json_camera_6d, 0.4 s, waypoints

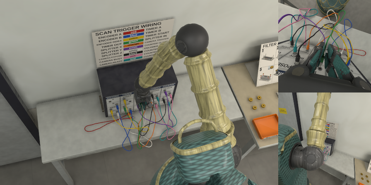R 14 72 1706, -2 49 87, -97 21 -14, 12. Base. Camera 1729, 3 -49 -87
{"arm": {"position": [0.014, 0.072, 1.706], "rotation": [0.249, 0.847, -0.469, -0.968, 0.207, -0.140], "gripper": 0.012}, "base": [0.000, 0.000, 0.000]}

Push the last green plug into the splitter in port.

{"arm": {"position": [0.008, 0.067, 1.706], "rotation": [0.207, 0.850, -0.484, -0.978, 0.166, -0.126], "gripper": 0.000}, "base": [0.000, 0.000, 0.000]}
